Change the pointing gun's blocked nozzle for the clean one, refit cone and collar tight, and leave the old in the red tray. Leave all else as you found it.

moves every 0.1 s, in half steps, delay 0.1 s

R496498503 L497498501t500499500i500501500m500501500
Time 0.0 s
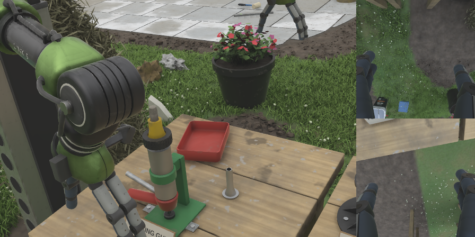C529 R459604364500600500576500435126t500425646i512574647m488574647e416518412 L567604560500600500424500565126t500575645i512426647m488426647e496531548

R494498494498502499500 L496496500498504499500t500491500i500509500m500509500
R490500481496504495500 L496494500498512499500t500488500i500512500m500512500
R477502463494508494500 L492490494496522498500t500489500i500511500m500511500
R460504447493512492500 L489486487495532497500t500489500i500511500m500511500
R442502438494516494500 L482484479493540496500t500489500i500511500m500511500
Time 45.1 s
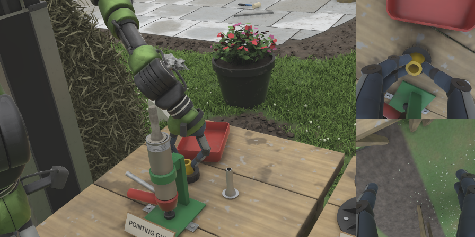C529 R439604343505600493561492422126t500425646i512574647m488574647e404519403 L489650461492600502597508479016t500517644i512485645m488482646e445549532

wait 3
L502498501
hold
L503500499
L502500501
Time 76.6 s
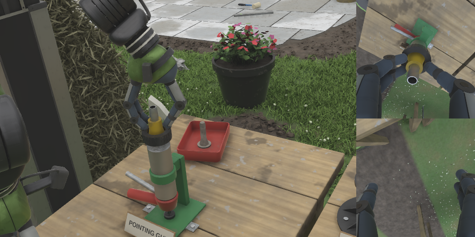C529 R439604343505600493561492422126t500425646i512574647m488574647e404519403 L478597424492600501598508481029t500524645i512478647m488477647e446543511

L495496504498488490500
L493498505498474483500
L494502506499446486500
L497502505500420491500
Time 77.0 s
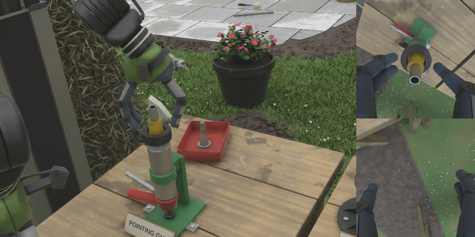C529 R439604343505600493561492422126t500425646i512574647m488574647e404519403 L477597424499600500600501495061t500540646i512462647m488461647e445543510

L499502502502400496500i500499500
L501502503501392498500
L501502503500390500500
L503502504500394500500
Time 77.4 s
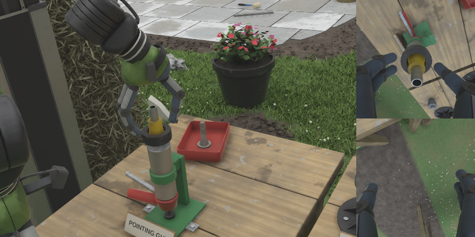C529 R439604343505600493561492422126t500425646i512574647m488574647e404519403 L477597424500600500590500544062t500540646i512461647m488461647e446539503

L503512504500410500500
L501524503502432501500
L500528504502458501500
L500522504
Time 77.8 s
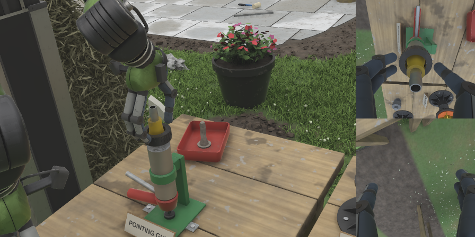C529 R439604343505600493561492422126t500425646i512574647m488574647e404519403 L477600424500600500558500582062t500540646i512461647m488461647e449534495

L500512504
hold
hold
L498500504t500496500i500504500m500504500
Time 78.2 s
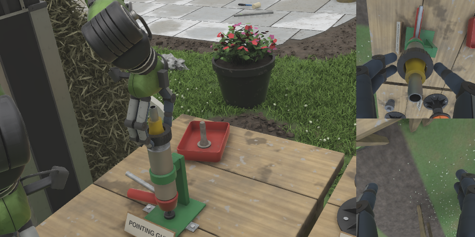C529 R439604343505600493561492422126t500425646i512574647m488574647e404519403 L477603424500600500553500585062t500540646i512461647m488461647e450532493

Lt500495500i500505500m500505500
Li500505500m500505500
Lt500495499i500505500m500505500
Lt500490498i500507499m500507499
Lt500480494i500514497m500514497
L501498503500504500500t500476493i500517496m500518496
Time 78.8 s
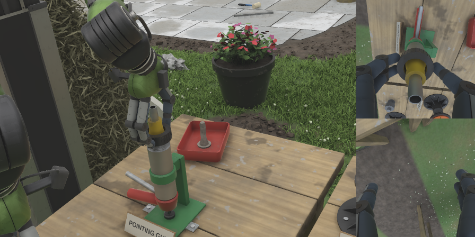C529 R439604343505600493561492422126t500425646i512574647m488574647e404519403 L477603424500600500553500585051t500535645i512467647m488466647e450532493

L499496502500526500500t500480495i500514497m500516497
L499496502498554499500t500483496i500513497m500514497
L499498502498592499500t500485497i500511498m500512498
L499500502498618499500t500486497i500510498m500511498
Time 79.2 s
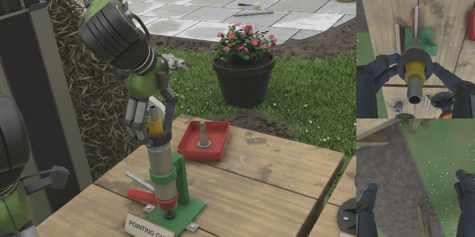C529 R439604343505600493561492422126t500425646i512574647m488574647e404519403 L477603424499600500567500574050t500534645i512468646m488466646e449534494

L499500502501636498500t500487497i500509498m500510498
L499500502499644497500
L498500504499646497500i500508498
L498500504498646499500
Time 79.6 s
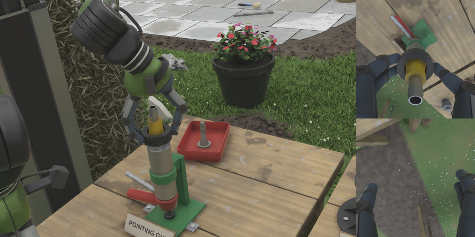C529 R439604343505600493561492422126t500425646i512574647m488574647e404519403 L477603424499600501600501507050t500535645i512468646m488467646e445541506

L498500504498646499500
L498500504498642499500t500488498i500506499m500507499
L498500504496626498500t500496500i500502500m500502500
L498500504496598500500t500501500i500499500m500499500
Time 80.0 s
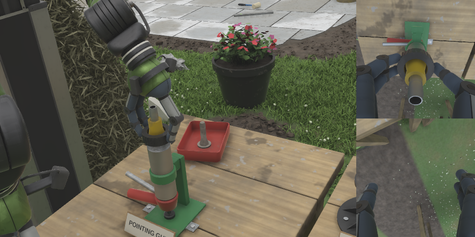C529 R439604343505600493561492422126t500425646i512574647m488574647e404519403 L477603424500600501573501431050t500535645i512468646m488467646e444546519

L498498504497540501500t500502500i500498500m500498500
L498496504499478502500t500503500i500496500m500496500
L499496502500422500500t500503500i500495500m500495500
L499498502500384500500
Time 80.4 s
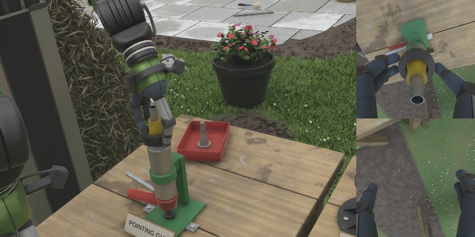C529 R439604343505600493561492422126t500425646i512574647m488574647e404519403 L477603424500600501559501419057t500539645i512465646m488464646e445547522

L500498500498366499500t500502500i500498500m500498500
L502498501499358497500t500501500
L502496501499356497500t500499500i500498500
L502496501501354498500t500499500m500499500
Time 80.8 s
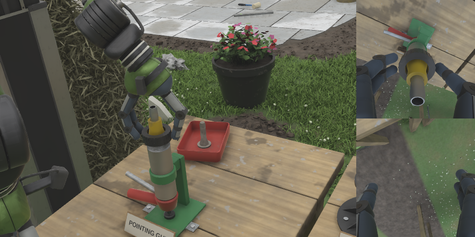C529 R439604343505600493561492422126t500425646i512574647m488574647e404519403 L477603424499600500598501481061t500541645i512463646m488462646e444544514

L500496500501354498500
L500496500501358498500t500496500i500504500m500504500
L501496503501376498500t500495500
L502496505503398499500t500495500i500505500m500505500
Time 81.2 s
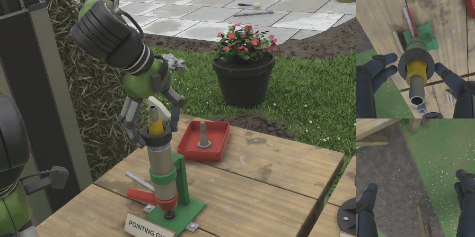C529 R439604343505600493561492422126t500425646i512574647m488574647e404519403 L477603424500600499580501560058t500538645i512463646m488463646e447537500

L502496505502436501500t500501500i500505500m500505500
L500496504t500493499m500504500
L500498504500488500500t500483496i500511498m500512498
Lt500473492i500519495m500519495
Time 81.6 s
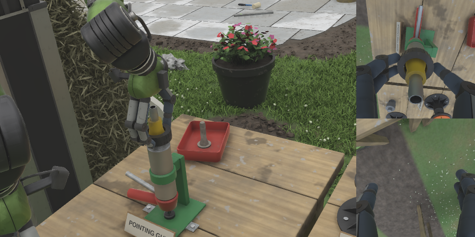C529 R439605343505600493561492422126t500425646i512574647m488574647e404519403 L477603424500600500554500584052t500535645i512467646m488466646e450532493

Lt500477494i500518496m500518496
Li500518496m500519496
L499498502500516500500t500482496i500516497m500517497
L499498502500540500500t500483496i500515497m500515497
L499498502500574500500t500484497i500514498
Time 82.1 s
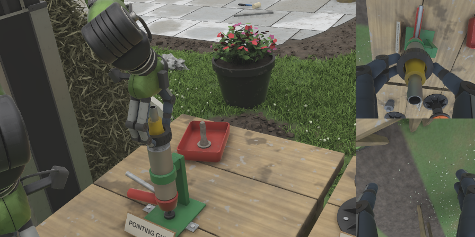C529 R439604343505600493561492422126t500425646i512574647m488574647e404519403 L477603424500600500554500584049t500534644i512468646m488467646e450532493

L499498502498606499500t500484497i500513498m500513498
L498498504498630499500t500484497i500512498
L498498504498640499500t500485497i500511498m500512498
L498500504500644500500i500510498m500511498
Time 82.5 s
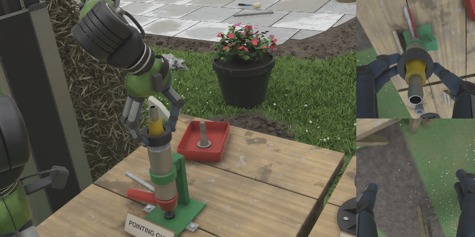C529 R439604343505600493561492422126t500425646i512574647m488574647e404519403 L477603424499600500589501546049t500534645i512468646m488468646e446538501

L498500504498646499500t500486497m500510498
L498500504498646499500i500509498
L498498504498646499500t500487498
L498498504496634498500t500493499i500504499m500505499
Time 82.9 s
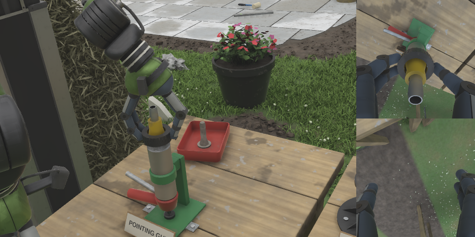C529 R439604343505600493561492422126t500425646i512574647m488574647e404519403 L477603424499600501594501465050t500535645i512468646m488468646e444545515

L498498504496614500500t500499500i500499500m500499500
Lt500501500i500498500m500498500
L498498504497508501500t500502500i500497500m500497500
L498500504499448502500t500503500i500496500m500496500
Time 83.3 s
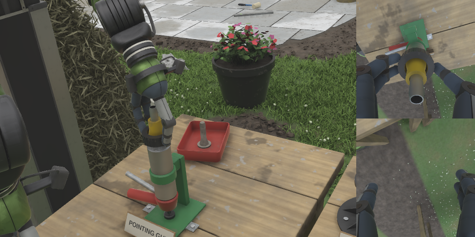C529 R439604343505600493561492422126t500425646i512574647m488574647e404519403 L477603424500600500550500414053t500537645i512467646m488466646e445547523

L499500502500400500500t500504500i500494500m500495500
L499500502500372500500
L500498500501360498500t500502500m500497500
L502496501499356497500t500500501
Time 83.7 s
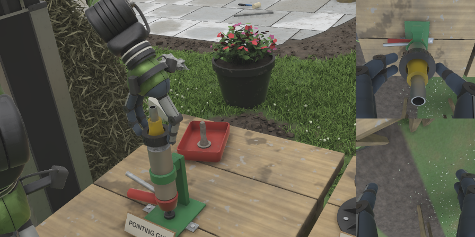C529 R438604343505600493561492422126t500425646i512574647m488574647e404519403 L477604424499600501583501444062t500541645i512462646m488462646e444546519

L502496501499354497500t500499500
L502496501499354497500t500499500
L502496501501356498500
L501496503503366499500t500495500i500505500m500505500
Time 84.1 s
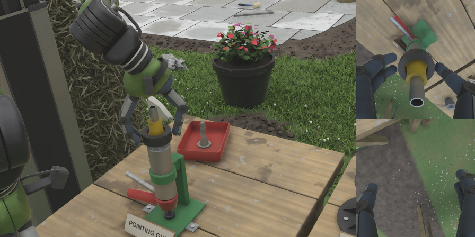C529 R439604343505600493561492422126t500425646i512574647m488574647e404519403 L477603424499600499597501523063t500541645i512461646m488461646e445541506

L501496503503386499500
Lt500495500i500505500m500505500
L500498504500492500500t500501500i500505500m500505500
L500498504499554502500t500493499i500504500m500504500
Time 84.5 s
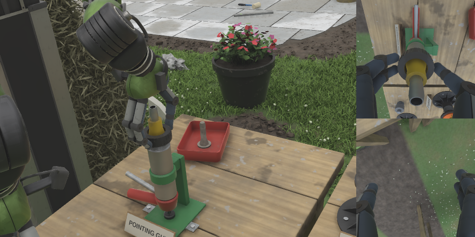C529 R439605343505600493561492422126t500425646i512574647m488574647e404519403 L477603424500600500560500580054t500537645i512466646m488465646e449533494

L500498504499600502500t500483496i500511498m500511498
L499500506500628500500t500474493i500517496m500517496
L498498504499640497500t500478494i500516496m500516496
L498498504499646497500t500479495m500517496
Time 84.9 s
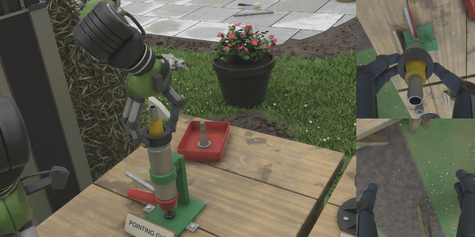C529 R439604343505600493561492422126t500425646i512574647m488574647e404519403 L477603424499600500589501547050t500534645i512468646m488467646e447538501

L498498504499646497500t500481496i500514497m500515497
L497498505498646499500t500483497i500513498m500513498
L497498505498646499500t500484497i500512498m500512498
L500498504496636498500t500491499i500506499m500506499
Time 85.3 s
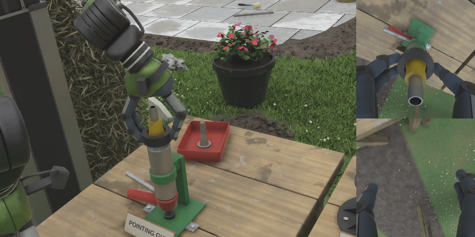C529 R439605343505600493561492422126t500425646i512574647m488574647e404519403 L477604424499600501594501466049t500535645i512468646m488468646e444544514

L500498504496616498500t500499500i500499500m500499500
Lt500500499i500498500m500498500
L499498502497510501500t500501500i500497500m500497500
L499498502497448501500t500502500i500496500m500496500
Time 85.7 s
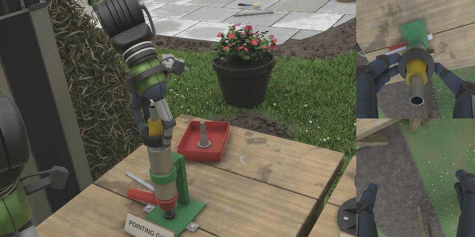C529 R439604343505600493561492422126t500425646i512574647m488574647e404519403 L477604424500600501552501415053t500537645i512467646m488467646e445547522

L499498502499400502500t500503500i500494500m500494500
L499498502500372500500t500503500
L502498501499360497500t500503500
L500496500499356497500t500501500
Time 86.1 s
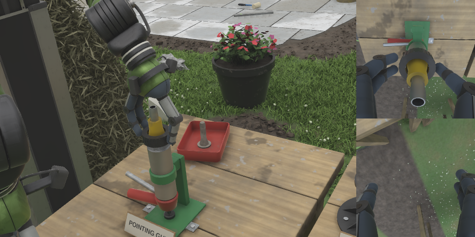C529 R439604343505600493561492422126t500425646i512574647m488574647e404519403 L477604424499600501583502444061t500541645i512462646m488462646e444546519

L502496501499356497500t500499500
L502496501501356498500
L502496501501356498500
L501496503501366498500t500495500i500505500m500505500
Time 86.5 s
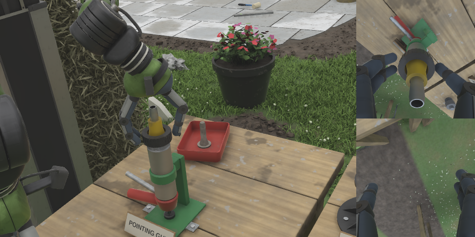C529 R439604343505600493561492422126t500425646i512574647m488574647e404519403 L477604424499600499594501533062t500541645i512461646m488461646e446538502

L501496503503384499500
L502496505503416499500t500495500i500505500m500505500
Lt500500501i500500501m500501500
L500498504500480500500t500493499i500504499m500505499
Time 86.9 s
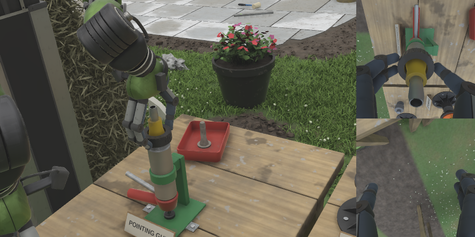C529 R439605343505600493561492422126t500425646i512574647m488574647e404519403 L477604424500600500560500580055t500537645i512466646m488465646e449533494

Lt500483496i500512498m500512498
Lt500474492i500520495m500520496
Lt500478493i500517496m500518496
L499498502500506500500t500480495
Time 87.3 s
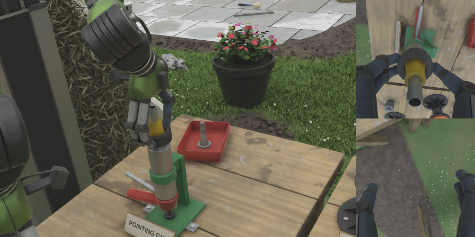C529 R439604343505600493561492422126t500425646i512574647m488574647e404519403 L477604424500600500553500585049t500534645i512467646m488467646e450532493

L499498502500528500500t500482496i500515497m500516497
L499498502500556500500t500483496i500514497m500515497
L499498502500590500500t500484497i500513498m500514498
L498498504500618500500t500484497m500513498
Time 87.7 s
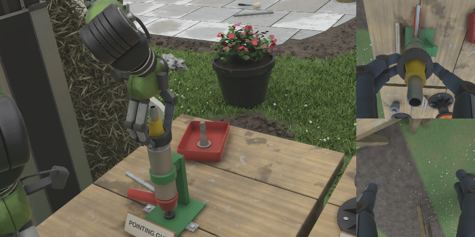C529 R439604343505600493561492422126t500425646i512574647m488574647e404519403 L477604424500600500563500578049t500534645i512468646m488467646e449534494

L498498504500636500500t500485497i500512498m500512498
L498498504498644499500i500511498m500511498
L498498504498646499500t500485497i500510498
L498498504498646499500t500486497i500509498m500510498
